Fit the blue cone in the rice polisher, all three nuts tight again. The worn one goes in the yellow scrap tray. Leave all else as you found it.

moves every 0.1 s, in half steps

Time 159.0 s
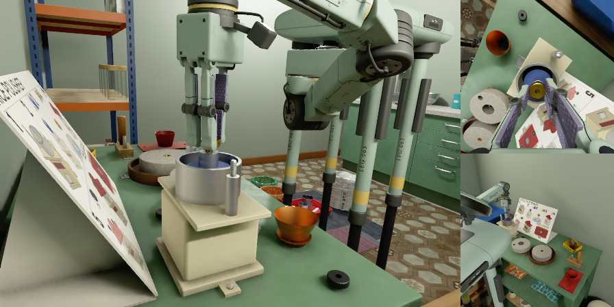C515 R493522356500600500440500420028e568487399

R498498499500614500500
R499498497500612500500
R499498497500614500500
R498498499500614500500
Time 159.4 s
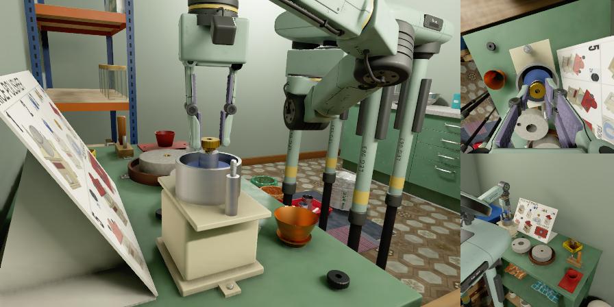C515 R493522356500600500401500489028e568491397

R498498499500612500500
R498498499500610500500
R498498499500614500500e499506497
R498498499500612500500
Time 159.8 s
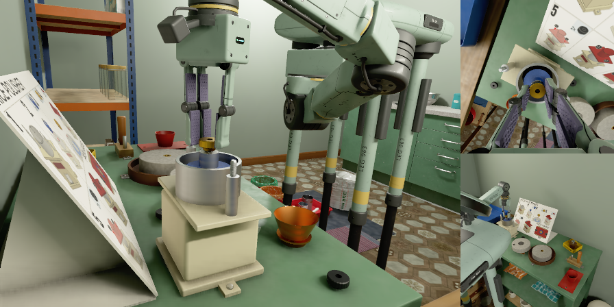C515 R493522356500600500424500565028e567494395

R498498499500612500500
R498498499500610500500e499496502
R500498500500610500500e502486505
R500498500500614500500
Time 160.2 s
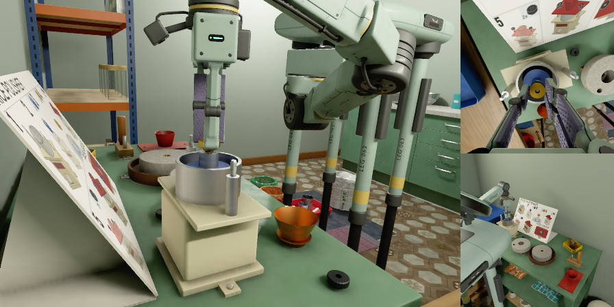C515 R493522356500600500494500600028e567494395

R500498500500614500500
R500498500500614500500e499494502
R500498500500612500500
R500498500500612500500
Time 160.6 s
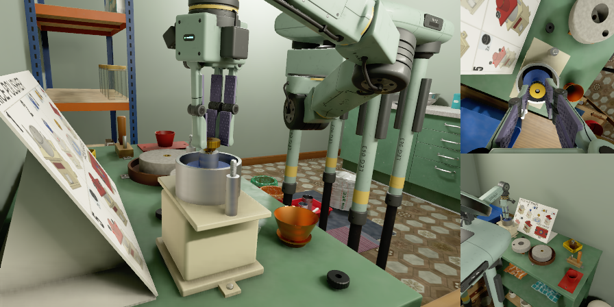C515 R493522356500600500570500572028e567494395

R500498500500612500500e496504498
R500498500500612500500e500488504
R500498500500612500500
R500498500500612500500
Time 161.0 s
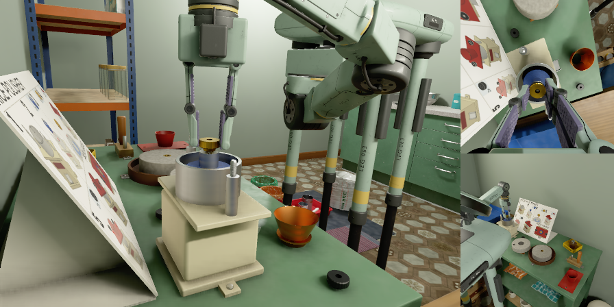C515 R493522356500600500600500499028e567494395

R500498500500612500500
R500498500500612500500
R500498500500606500500e500490504
R500498500500566500500
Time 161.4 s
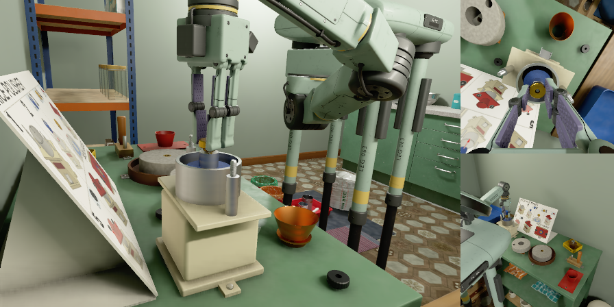C515 R493522356500600500570500428028e567496394

hold
R501498498500506500500
hold
hold
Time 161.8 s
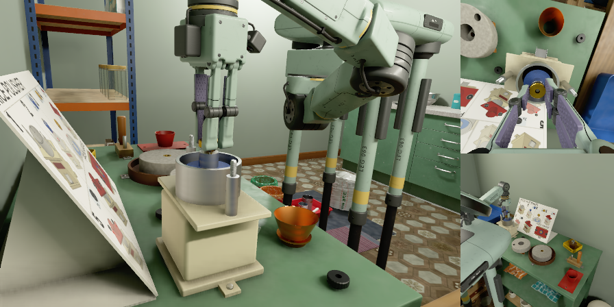C515 R493522356500600500560500420028e567495395

R500498500500494500510
R500498500500484500506
R500500500500448500500
R500502500500410500500e505480509
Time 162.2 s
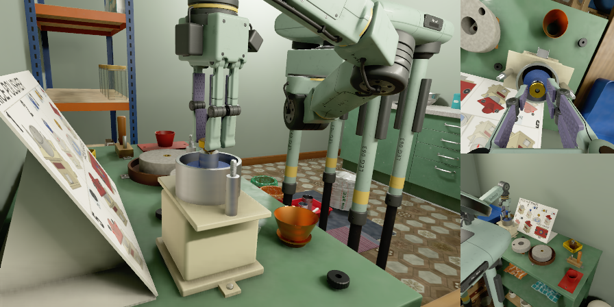C515 R493522356500600500572500431034e567494395

R500500500500390500500
R500498500500388500500
R500500500500388500500
R503500499500388500500
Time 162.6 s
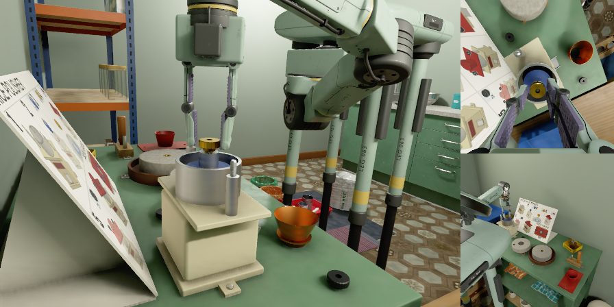C515 R493522356500600500600500505034e568490397

R502500501500390500500
R500500500500386500500
R498500499500386500500
R500500500500386500500
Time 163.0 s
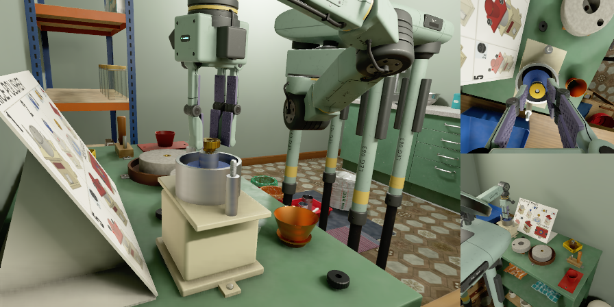C515 R493522356500600500565500576034e568486399

R500500500500388500500e501496503
R500498500499390502500
R500500500500388500500e501504498
R500500500500388500500
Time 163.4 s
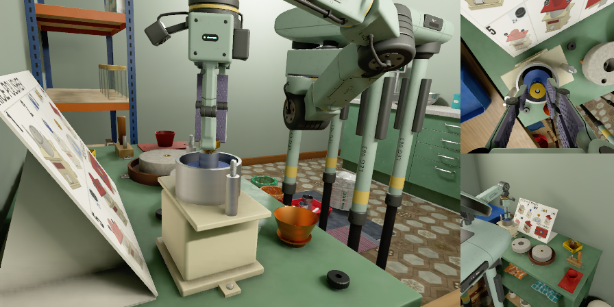C515 R493522356500600500491500600034e568484400

R500500500500386500500e499496502
R500498500500388500500e501502498
R500500500500388500500
R500502500500386500500e499506497
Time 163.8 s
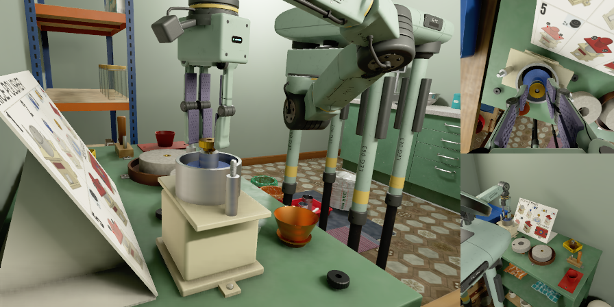C515 R493522356500600500420500560034e568484400

R500500500500388500500
R500500500500386500500e499498502
R500498500500388500500e499502497
R500500500500390500500
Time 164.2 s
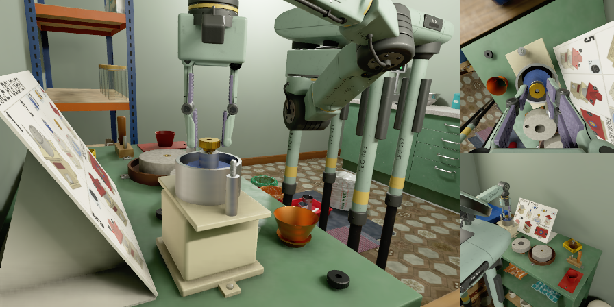C515 R493522356500600500401500484034e568484400

R500502500500386500500e499504497
R500500500500388500500
R500500500500388500500e500498500
R500498500500386500500e499502497
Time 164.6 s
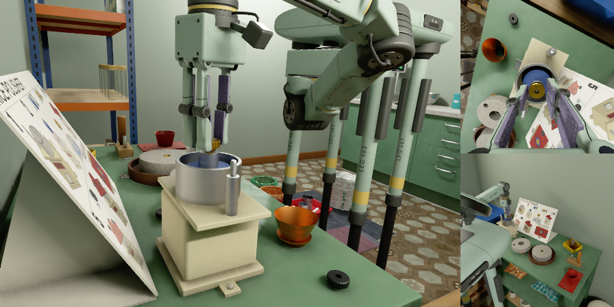C515 R493522355500600500444500417034e568484400

R499500502500386500500
R500502500500396500487
R500500500500436500500
R500500500500488500500
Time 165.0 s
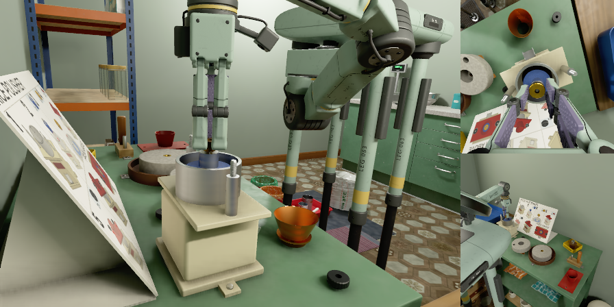C515 R493522356500600500509500400029e568482401

R500500500500546500500
R501500498500590500500
R501500498500608500500
R501500498500610500490
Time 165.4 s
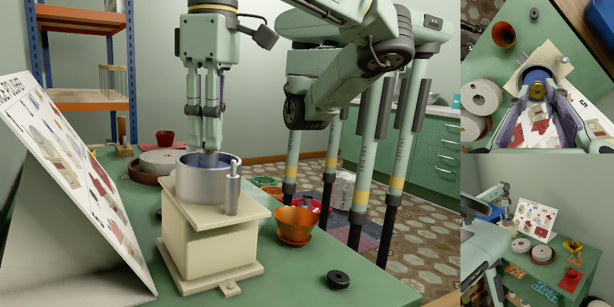C515 R493522356501600500459500409028e568485400

R498500499502614501500e497528486
R498500499502612501500
R498500499500612500500
R498500499500612500500
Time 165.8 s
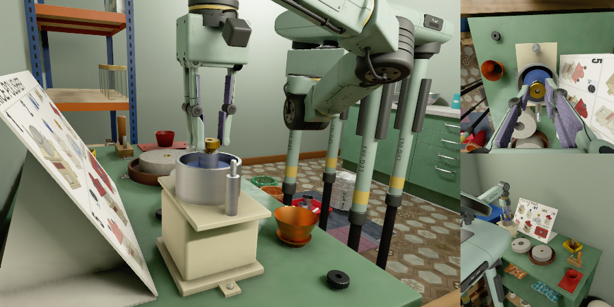C515 R493522356500600500405500467028e568490397

R498500499500614500500
R498500499500614500500
R498500499500614500500
R498500499500612500500
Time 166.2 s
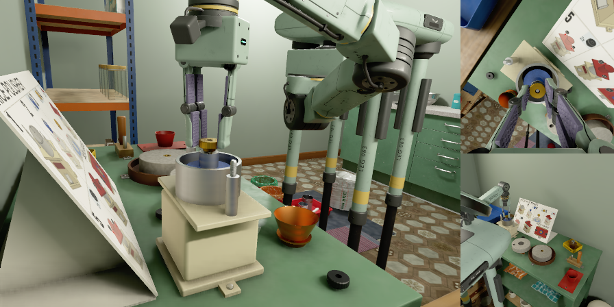C515 R493522356500600500411500546028e567494395

R498500499500614500500e500500500
R498500499500612500500
R500500500500612500500
R500500500500614500500e501496503
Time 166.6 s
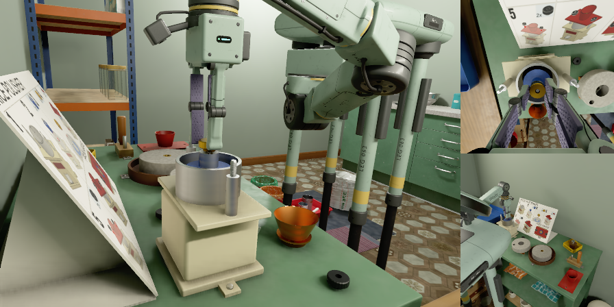C515 R493522356500600500472500596028e567495395

R500500500500614500500
R500500500500614500500
R500500500500614500500e499504497
R500500500500614500500e500486504
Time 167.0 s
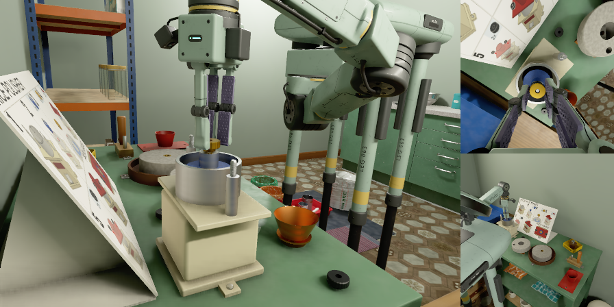C515 R493522356500600500552500586028e567495395

R500500500500612500500
R500500500500612500500
R500500500500612500500e498500499
R500500500500612500500e501492503
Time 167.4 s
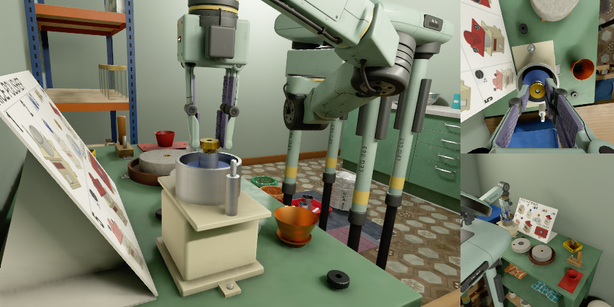C515 R493522356500600500598500521028e567495395

R500500500500612500500
R500500500500612500500
R500500500500612500500
R500500500500606500500
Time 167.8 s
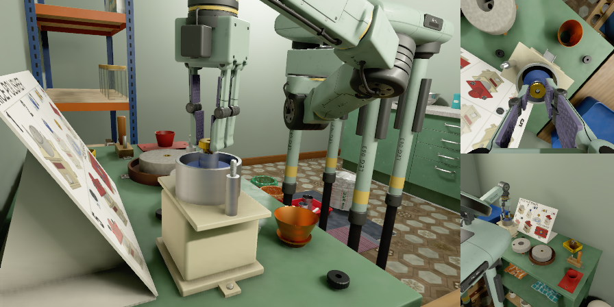C515 R493522356500600500582500443028e567496394

R501500498500568500500
R501500498500526500500
hold
hold
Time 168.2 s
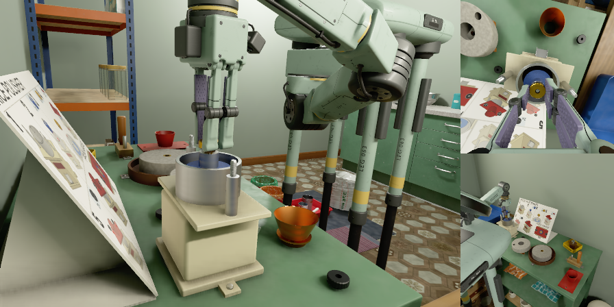C515 R493522356500600500561500421028e566497394

R500500500500496500510
R501500498500484500506
R501500498500448500500
R501500498500410500500
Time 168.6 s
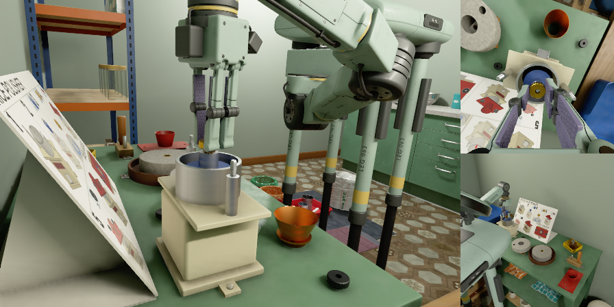C515 R493522356500600500573500432028e566497394

R501500498500392500500
R500500500500386500500
R500498500500388500500
R500500500500388500500
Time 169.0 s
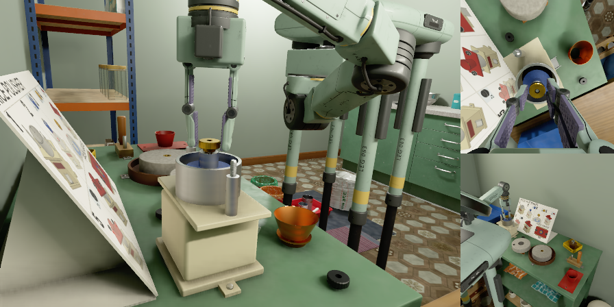C515 R493522356500600500600500505034e567494395

R500500500500388500500
R500500500500386500500
R500498500500388500500e503474512
R500500500500386500500
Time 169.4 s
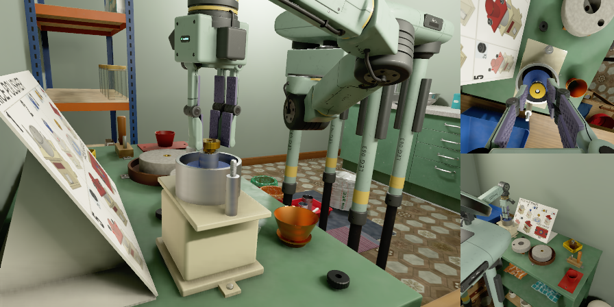C515 R493522356500600500565500576034e568489397

R500500500500388500500
R500500500500386500500
R500500500500386500500
R500500500500390500500e502492505
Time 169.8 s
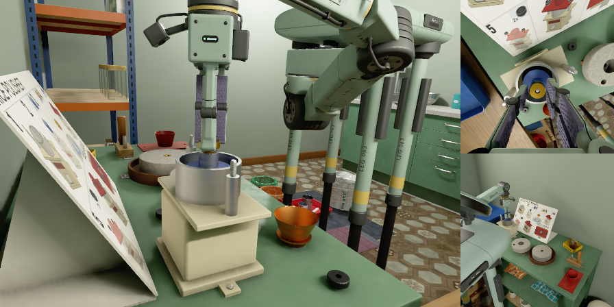C515 R493522356500600500489500599034e568485400

R500500500500390500500
R500500500500388500500e501504498
R500498500500388500500e501506498
R500500500500388500500
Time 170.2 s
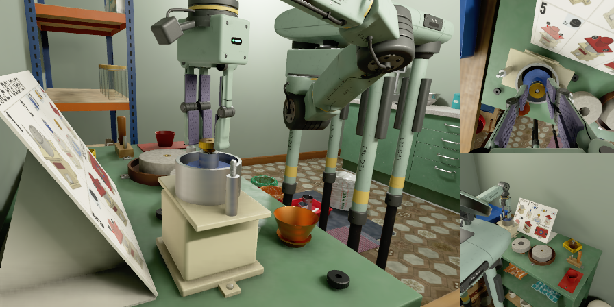C515 R493522356500600500420500561034e568485400

R500500500500388500500e500500500
R499500502500388500500
R500502500500388500500e503504499
R500500500500388500500e499504497
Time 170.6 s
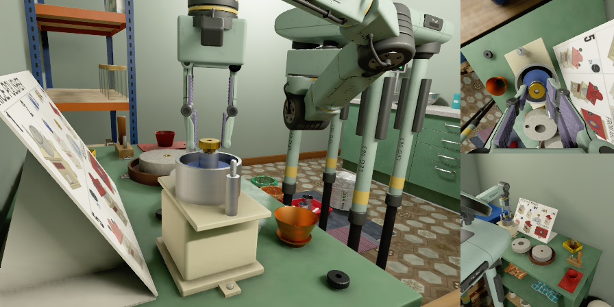C515 R493522356500600500401500485034e568484400

R500500500500386500500
R500498500500386500500e500500500
R502498501500390500500e499502497
R500502500500386500500
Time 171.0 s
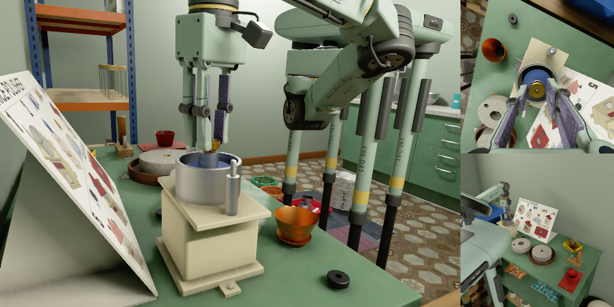C515 R493522356500600500443500418034e568485400

R500500500500386500500
R500498500500396500486
R500500500500438500500
R500502500500488500500
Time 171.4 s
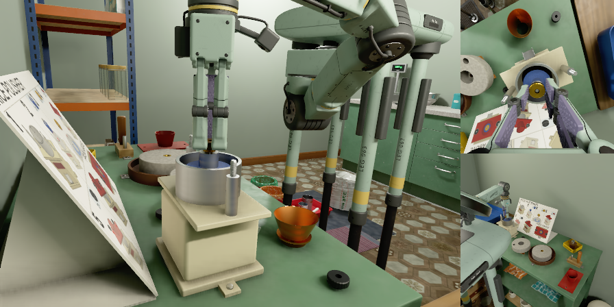C515 R493522356500600500508500400029e568480403

R500500500500544500500
R501500498500588500500
R500500500500606500500
R498500499500610500500
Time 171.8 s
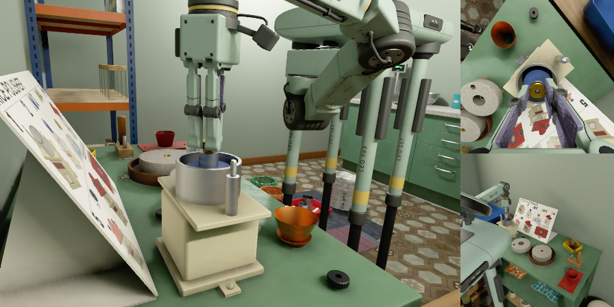C515 R493522356500600500458500409028e568483401

R498500499500608500500
R498500499500608500500
R498500499500612500500
R498500499500612500500
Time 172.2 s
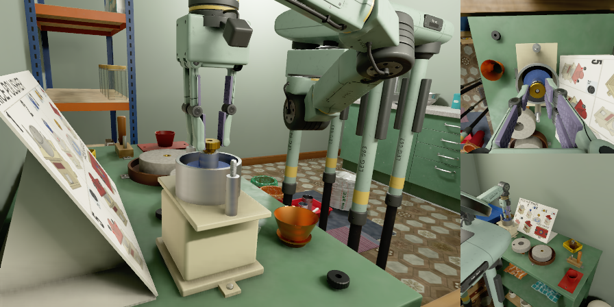C515 R493522356500600499406500466028e568488398

R498500499500608500500
R498500499500610500500
R498500499500612500500
R498500499500610500500
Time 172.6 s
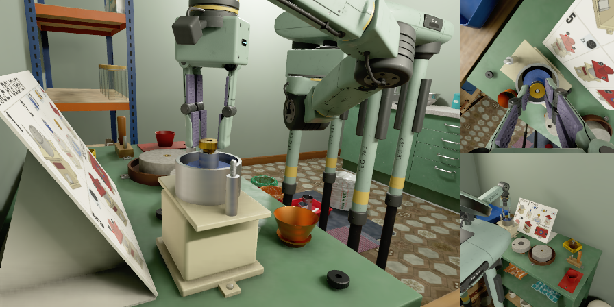C515 R493522356500600500410500544028e568492396

R500500500500608500500
R500500500500610500500e498510495
R500500500500612500500e498500499
R500500500500612500500
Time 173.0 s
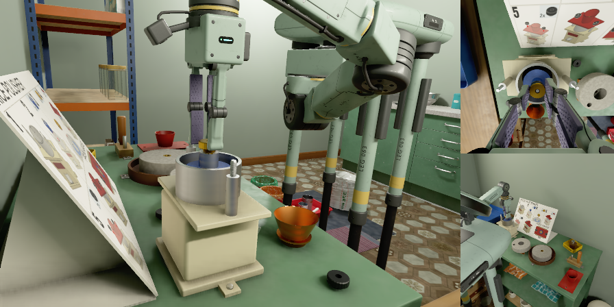C515 R493522356500600500467500594028e568494395

R500500500500612500500
R500500500500608500500e501494503
R500500500500586500500
R500500500500566500500
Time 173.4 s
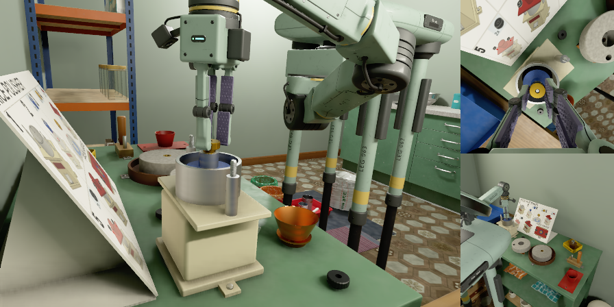C515 R493522356500600500540500592028e567494395

R500500500500546500500
R500500500500532500500
R500500500500518500500
hold
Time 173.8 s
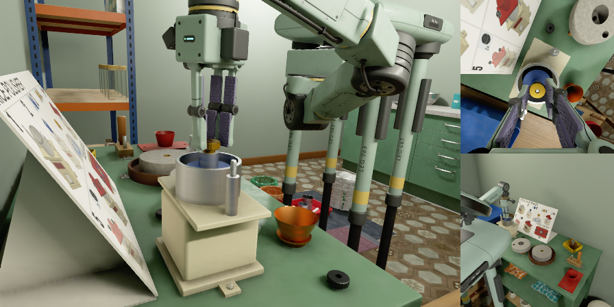C515 R493522356500600500561500579028e567495395

hold
R500500500500518500500
R500500500500538500500
R500500500500548500500
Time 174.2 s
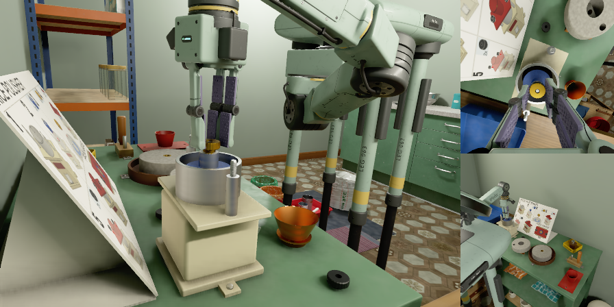C515 R493522356500600500571500570028e567496395

R500500500500544500500e503492503
R500500500500530500500
hold
hold
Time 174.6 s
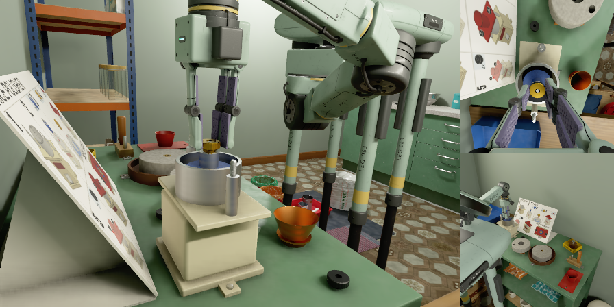C515 R493522356500600500584500554028e567495395

hold
R500500500500502500510
R500500500500502500507
hold
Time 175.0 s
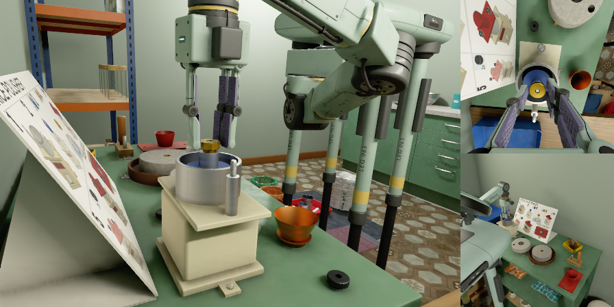C515 R493522356500600500585500553035e567495395

hold
R500492500
R499476502
R496468516
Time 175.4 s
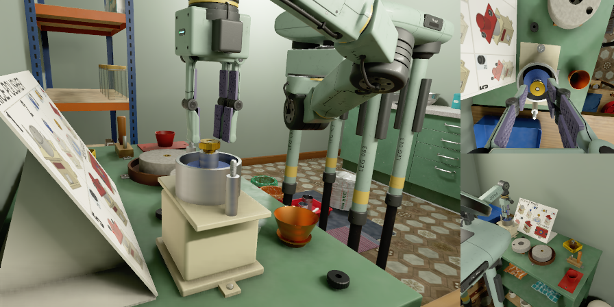C515 R493519356500600500585500553035e566494395

R491472537
R484482563501498503540
R477492584504496506540
R470500600508494508540
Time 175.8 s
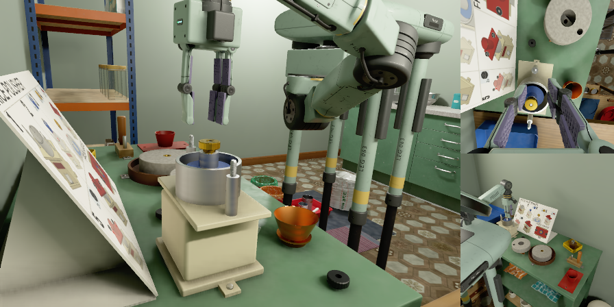C515 R489516370497600502584502554042e568491397

R469506609509492510540
R469510609512492514540
R470512611513492514532e520510500
R470514611513492514500e515508500
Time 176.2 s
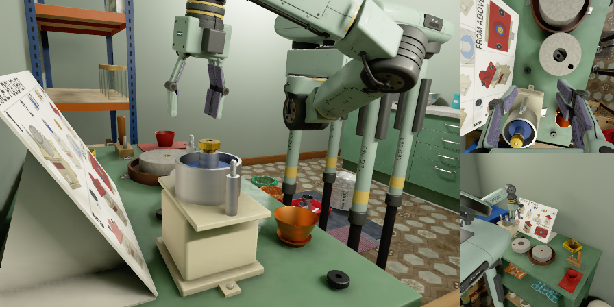C515 R483518393488599508580505560076e572493397

R470516607514492513500e510510498
R470518607514492513500
R469520609514492513500
R468522610513492514500
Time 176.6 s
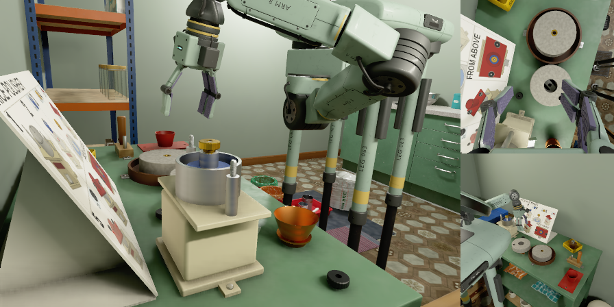C515 R476522416479597515576507565086e574495396

R470524607513492514500
R470526607516492513500
R471528609516492513500
R472528606514492513500
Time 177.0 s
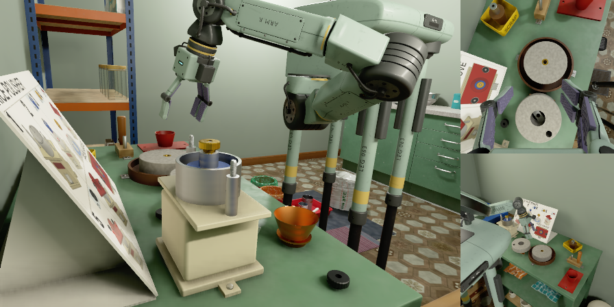C515 R470528438469592522571507570086e572496395

R472528607514492513500e481496498
R472526607514492513500
R473526610514492513500
R474524611516494513500
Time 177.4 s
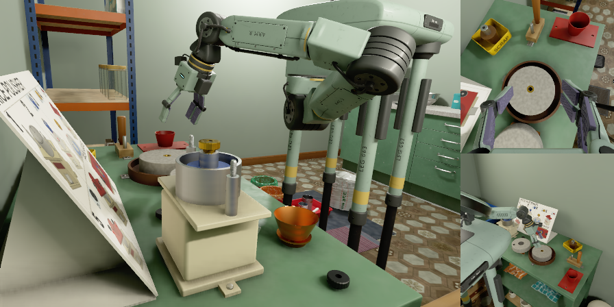C515 R465533460460587528566507575086e566494395

R474524611516494513500e440510492
R473522608514494513500e431508493
R474522606515494511500e422504499
R475522609515494511500e412506504
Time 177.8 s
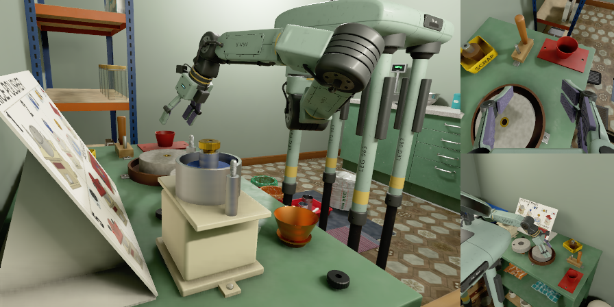C515 R460538483452581534562504578086e552494395

R475520609515494511500e398518504
R476520612515494511500e383524513
R474520611513496510500e376522525
R475520598509496508500e390500538
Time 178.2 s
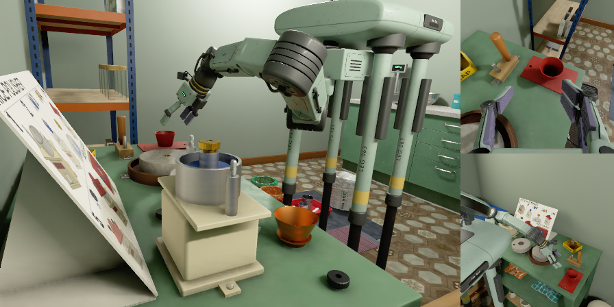C515 R455543506446574539559501581086e528497398

R479520585e406492542
R485516565503500503500e420514535
R488512543e440526524
R490508524e463520515
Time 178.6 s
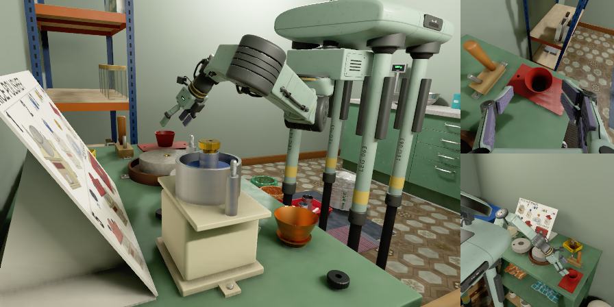C515 R452546518444573540559500581086e511498406

R494506515e478510510
R496504509
hold
hold
hold
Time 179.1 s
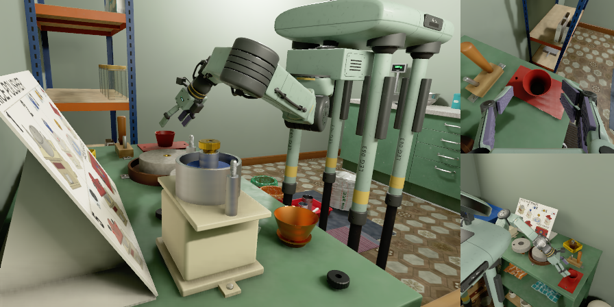C515 R451546519444572540559500581086e508500407

R490514509
R478530517
R466542523
R464546524
